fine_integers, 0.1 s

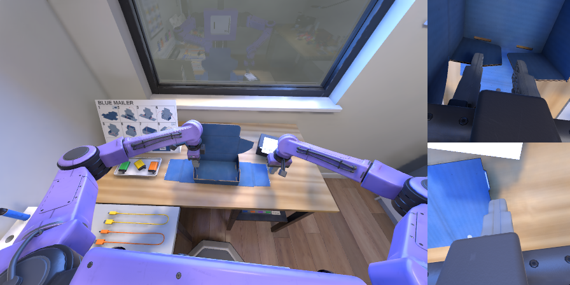R 507 -259 36, 0 0 -100, 3 -100 0, 0. L 501 125 86, 0 0 -100, -100 -5 0, 39. Base. Head 5 50. Camera 121 6 685, 64 6 -76, 9 -100 0
50697,-25852,3643,-31384,-497,-37,0,50070,12529,8571,-22741,21669,9,3913,0,0,0,878,8712

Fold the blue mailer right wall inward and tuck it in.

50899,-25633,988,-31392,-505,-29,0,50620,12610,7416,-22806,21731,166,4009,-1,0,-2,874,8730
